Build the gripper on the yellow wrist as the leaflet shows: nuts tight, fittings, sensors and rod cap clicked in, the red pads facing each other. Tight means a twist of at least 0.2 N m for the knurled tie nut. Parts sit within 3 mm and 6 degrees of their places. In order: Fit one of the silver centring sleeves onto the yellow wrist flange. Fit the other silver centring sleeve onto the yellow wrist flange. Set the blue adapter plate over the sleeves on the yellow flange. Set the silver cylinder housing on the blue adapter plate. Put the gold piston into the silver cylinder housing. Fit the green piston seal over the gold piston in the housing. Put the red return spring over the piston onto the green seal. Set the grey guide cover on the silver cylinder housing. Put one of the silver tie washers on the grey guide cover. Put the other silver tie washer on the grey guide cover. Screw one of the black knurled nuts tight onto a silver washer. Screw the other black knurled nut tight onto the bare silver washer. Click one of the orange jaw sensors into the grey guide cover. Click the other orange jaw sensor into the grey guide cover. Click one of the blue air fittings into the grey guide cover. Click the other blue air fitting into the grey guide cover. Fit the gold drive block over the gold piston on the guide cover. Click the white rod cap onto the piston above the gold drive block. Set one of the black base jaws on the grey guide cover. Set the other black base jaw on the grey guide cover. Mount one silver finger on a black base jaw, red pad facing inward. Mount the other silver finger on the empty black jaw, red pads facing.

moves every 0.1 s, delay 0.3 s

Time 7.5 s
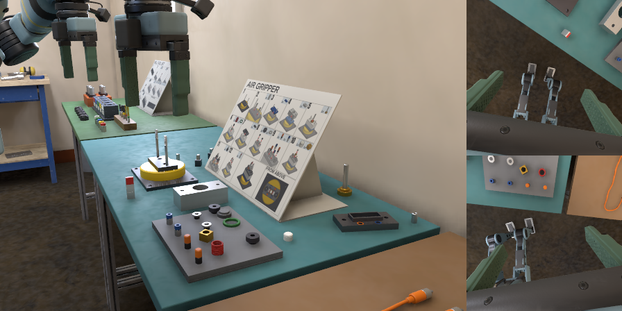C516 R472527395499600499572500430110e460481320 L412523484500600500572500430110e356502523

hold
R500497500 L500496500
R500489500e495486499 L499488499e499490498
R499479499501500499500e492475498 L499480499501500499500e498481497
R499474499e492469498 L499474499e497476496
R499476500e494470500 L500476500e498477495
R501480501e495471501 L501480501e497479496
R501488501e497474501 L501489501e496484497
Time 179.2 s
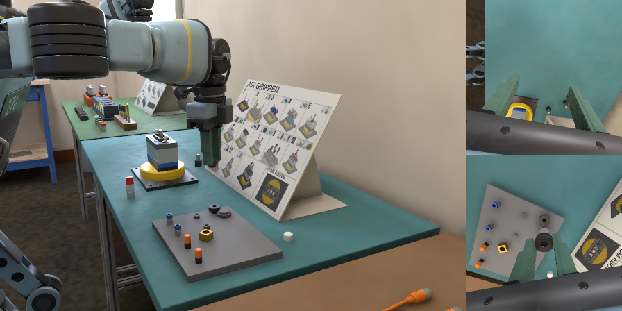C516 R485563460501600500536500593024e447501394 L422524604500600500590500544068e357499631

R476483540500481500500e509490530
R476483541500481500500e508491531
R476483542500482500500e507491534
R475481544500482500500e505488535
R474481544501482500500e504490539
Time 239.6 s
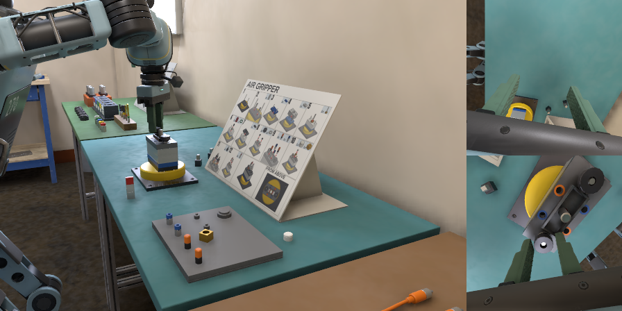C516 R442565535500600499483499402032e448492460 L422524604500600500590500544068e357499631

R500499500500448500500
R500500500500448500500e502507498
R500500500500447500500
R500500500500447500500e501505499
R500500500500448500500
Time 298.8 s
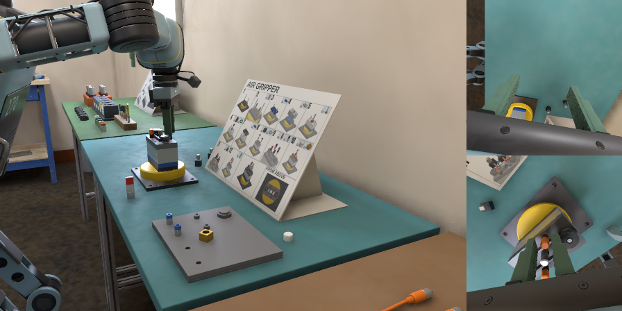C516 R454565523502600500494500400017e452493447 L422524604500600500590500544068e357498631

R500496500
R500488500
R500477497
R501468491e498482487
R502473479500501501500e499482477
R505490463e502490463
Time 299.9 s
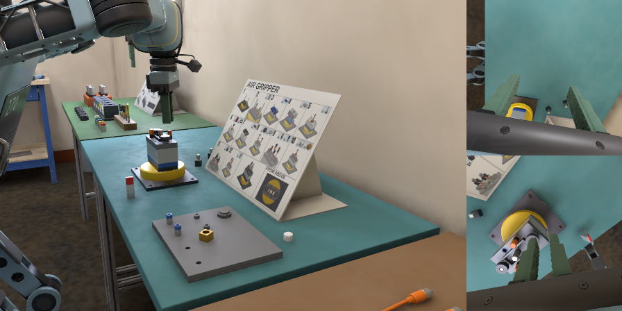C516 R456554505501600500492500400017e452486431 L422524604500600500590500544068e357499631

R507512450
R507512451499502500500
R507513450
R507512450500502500500
R506512449500502500500e478509458
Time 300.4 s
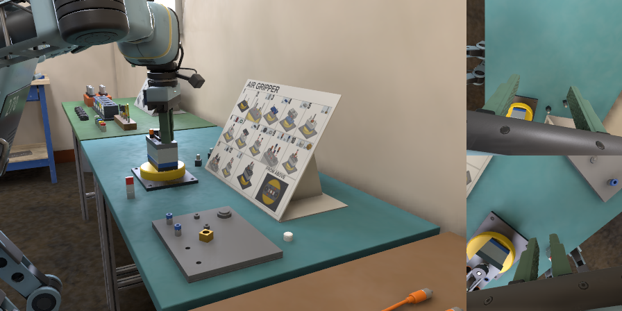C516 R460561477501600500488501401017e449490404 L422524604500600500590500544068e357498631

R506514450
R507517453499501501500
R505524462499502501500
R503531477
R502532490
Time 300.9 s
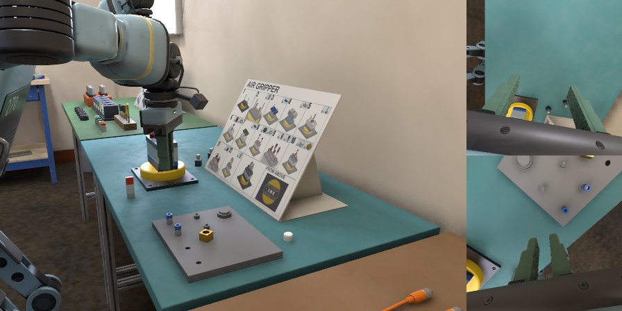C516 R464568450501600500485501401017e439496381 L422524604500600500590500544068e357498631

R501525497
R500514500e502502502
R500505500e501498501
hold
hold
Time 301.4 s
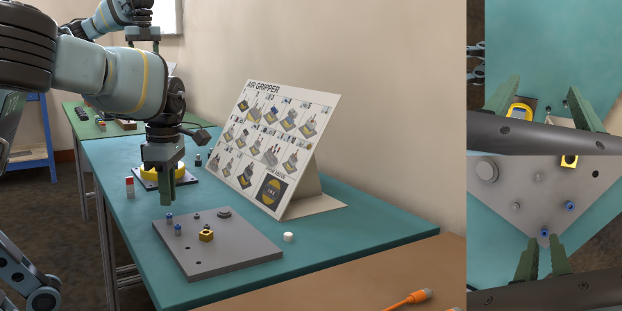C516 R465583441499600500484500401017e434504374 L422524604500600500590500544068e357498631

hold
hold
R500500500500500500506
hold
hold
hold
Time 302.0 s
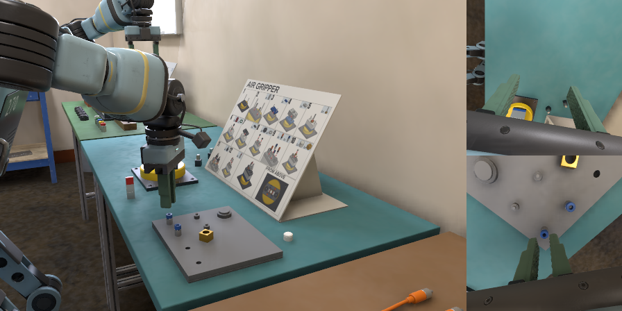C516 R466583441500600500484500401017e435503374 L422524604500600500590500544068e357498631

R500502500
R500510500
R501518499
R501518499
R500514500
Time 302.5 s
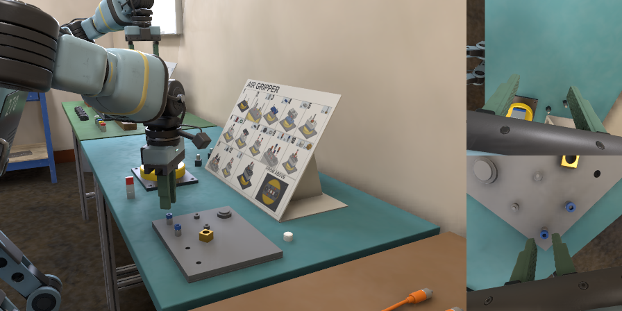C516 R466584441500600500484500401023e435504374 L422524604500600500590500544068e357498631

R499508500
hold
hold
R500500500500500500477
hold
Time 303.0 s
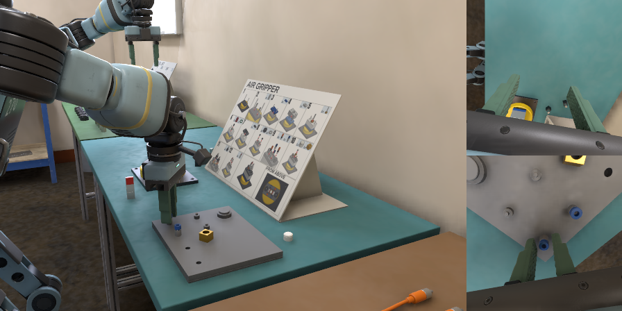C516 R466591441500600500484500401023e436507376 L422524604500600500590500544068e357498631

hold
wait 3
R500498500
R500491500
R500482501
R499472506
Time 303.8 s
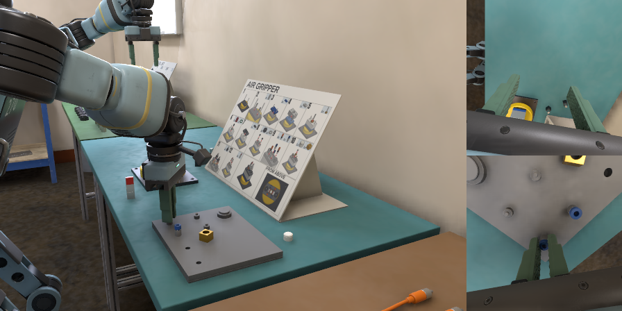C516 R466591441500600500484500401012e436507376 L422524604500600500590500544068e357498631

R497465513500501500500e502484504
R493466526e510482515
R490472538e517485524
R488477545500501500500e520486530
R487480546e520486535
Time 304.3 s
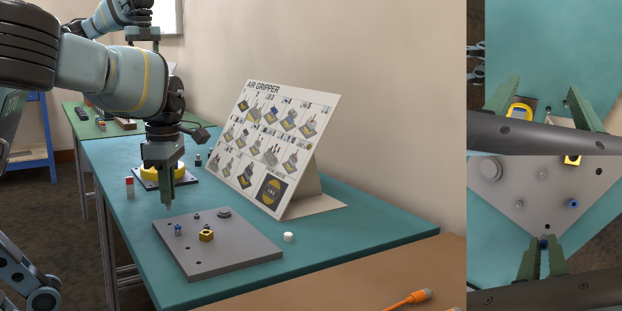C516 R465579444500600500483500401012e435502375 L422524604500600500590500544068e357498631

R488480547501501500500e519486539
R488481547501502501500e517487540
R487481547e515488542
R488480547500501500500e512485542
R487481546500501500500e510488543
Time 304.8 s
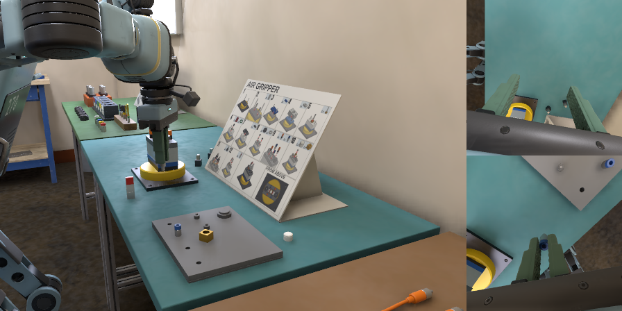C516 R458565469500600500481500402012e447493397 L422524604500600500590500544068e357499631

R487480547501501500500e506487543
R488480547501501500500
R488481547
R487483547500501500500
R488488545
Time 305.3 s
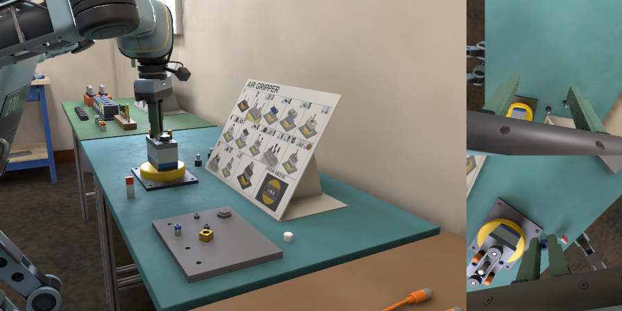C516 R451556492500600500479500402012e451487416 L422524604500600500590500544068e357498631

R491506533501501500500e498501533
R495524519501501500500e501509521
R499526508e502512511
R500519502
R500511499
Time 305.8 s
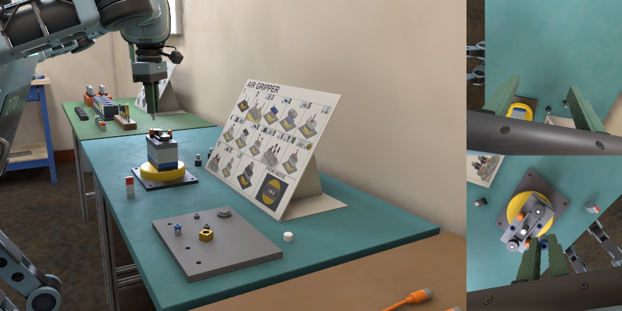C516 R445550516500600500477500403012e451483439 L422524604500600500590500544068e357498631

hold
R500500500
hold
R500501500
R500508500499500499500
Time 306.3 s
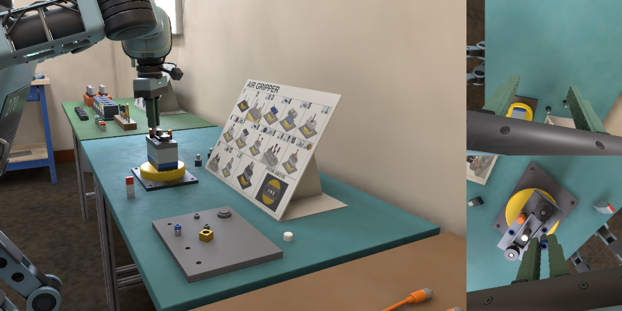C516 R444559518500600500477500403012e452488442 L422524604500600500590500544068e357499631

R500516500
R501515500
R500509500
R500504500
hold
hold
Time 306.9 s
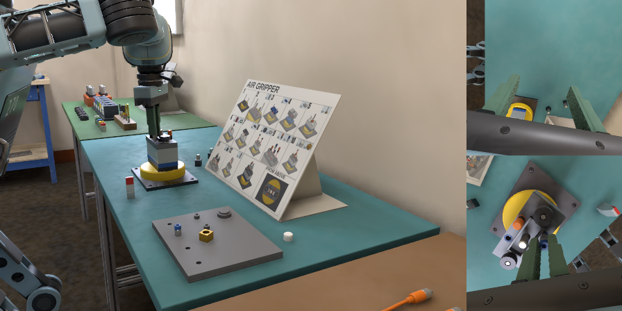C516 R445564518501600499477500403012e452490443 L422524604500600500590500544068e357499631

hold
R500503500
R500506500
R500506500
R500504500
R500504500
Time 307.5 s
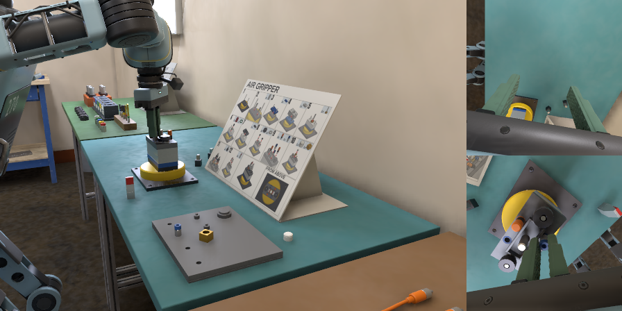C516 R444566518501600500477500403012e453492444 L422524604500600500590500544068e357499631

hold
hold
R500502500
R500500500
R500499500
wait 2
R500498500500500500514
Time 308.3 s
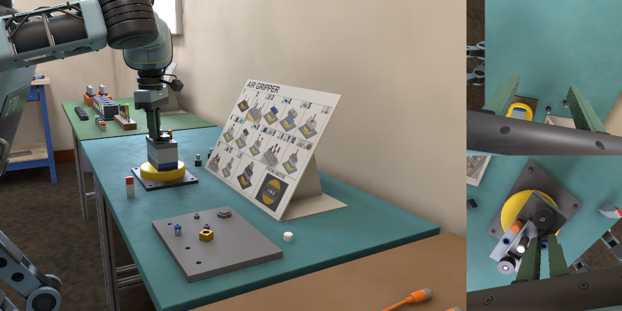C516 R444566518501600499477500403012e453492444 L422524604500600500590500544068e357499631

R500498500500500500506
hold
hold
hold
hold
hold
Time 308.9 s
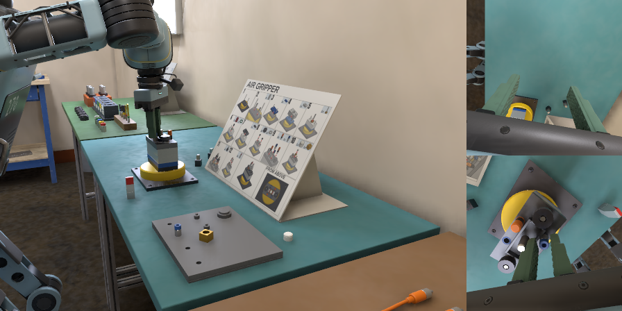C516 R444566518501600500477500403018e453491443 L422524604500600500590500544068e357499631

hold
R500496500
R500488500
R501477497e497485495
R502468492
R506472480
R510489464500499500500
R514502453
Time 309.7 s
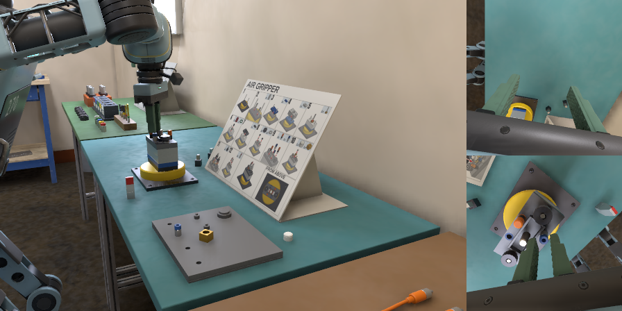C516 R445558517501600500477500403018e452486441 L423524604500600500590500544068e357498631

R515508451500499500500e499504452
R514510451e496504453
R514510452499499500500e494507454
R515510452499498501500e491507455
R514511452
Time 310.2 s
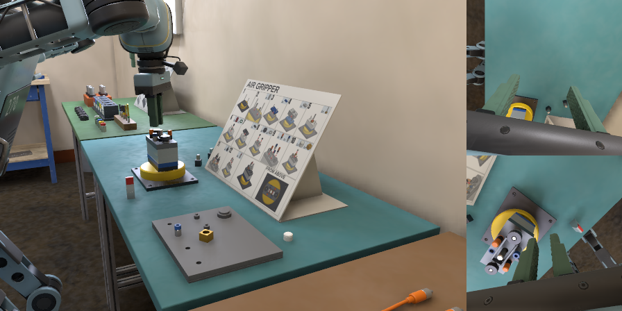C516 R451555498501600500478500402018e452486422 L423524604500600500590500544068e357499631

R514510452500499500500
R514511451
R515510451500499500500
R515510451499498500500e479509462
R514510452e478508466
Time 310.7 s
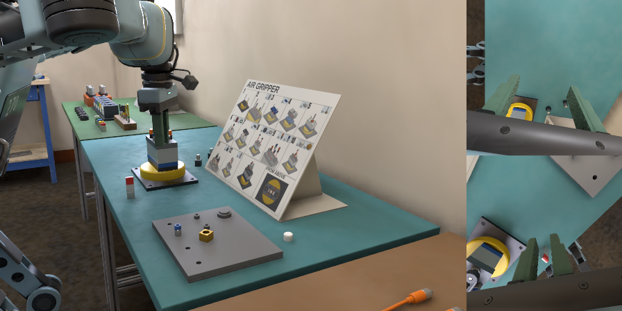C516 R459561472500600500481500402018e447491396 L423524604500600500590500544068e357499631

R514510451500499500500e476510467
R513513453500499500500
R514516454
R511522463499499500500
R507531477
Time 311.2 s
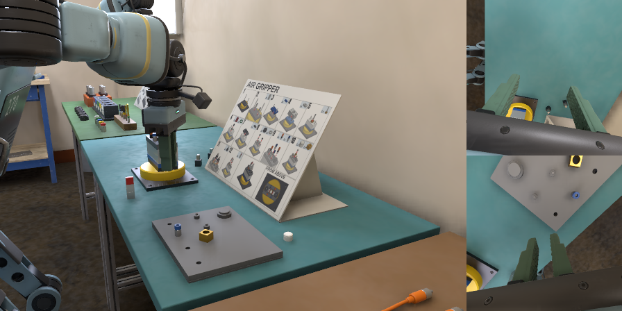C516 R468567442500600501483501401018e432499372 L422524604500600500590500544068e357499631

R503531490
R501524497
R501514500
R500506501
hold
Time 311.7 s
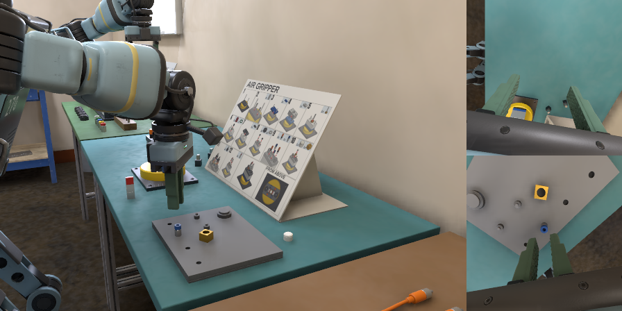C516 R472581428500600500485500401018e428505368 L423524604500600500590500544068e357499631

hold
R500509500500500500505e503499503
R501518500
R501518500
R500514500
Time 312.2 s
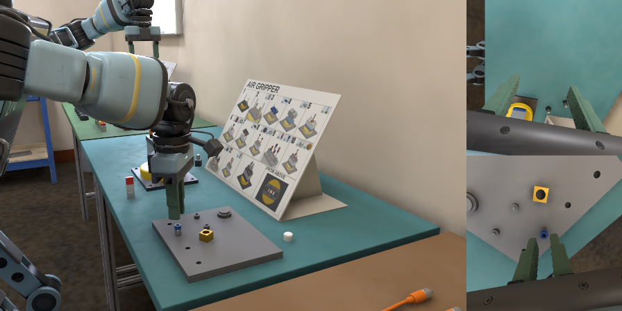C516 R472583429500600500485500401018e429505368 L422524604500600500590500544068e357499631

R500507500
hold
hold
R500500500500500500477
hold
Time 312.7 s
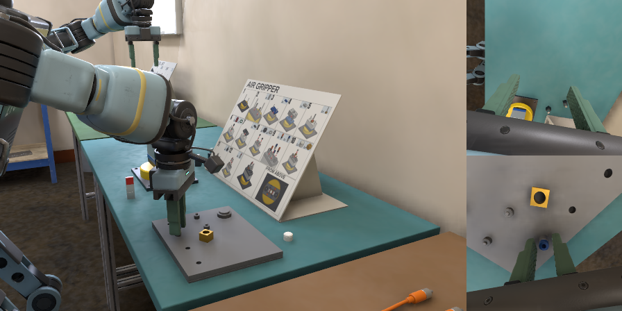C516 R472591429500600500485500401023e431507370 L422524604500600500590500544068e357499631

hold
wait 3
R500499500
R500492500
R499482502
R498472506
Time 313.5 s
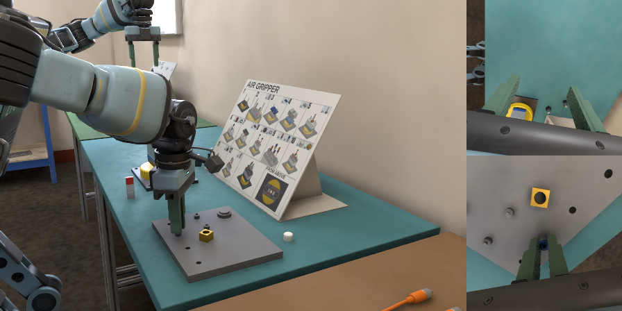C516 R472591429500600500485500401012e431507370 L422524604500600500590500544068e357499631

R497465513
R495468527e510486511
R492476541500501500500e520484523
R490481548
R490484549500501500500
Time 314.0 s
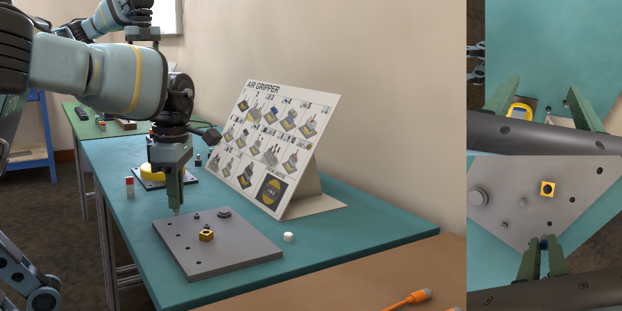C516 R471578433500600500484500401012e430504369 L422524604500600500590500544068e357499631

R490484550501501501500
R490484549501501501500e521488536
R490485549501501500500e519486539
R490485550500501500500e517485540
R490485549500501500500
